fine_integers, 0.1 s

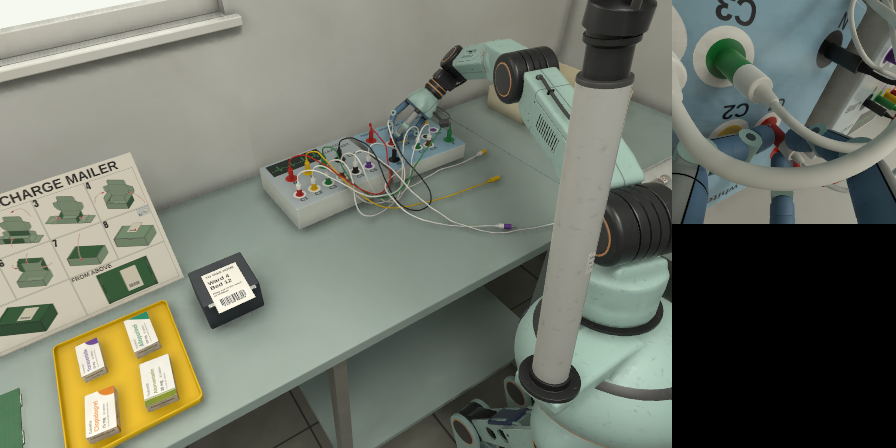R 667 -52 84, 16 71 -69, 19 67 72, 11, tips 0 -17 146, 11 3 145, -12 5 145. Base. Camera -297 667 785, 67 -35 -65, -51 -86 -6
66714,-5234,8414,3624,27996,12024,1144,0,-1716,14640,1099,346,14482,-1155,470,14474,0,0,0

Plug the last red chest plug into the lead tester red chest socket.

66716,-5177,8193,3639,28027,12013,0,0,-1766,14698,78,169,14001,-137,225,13992,-3,15,0
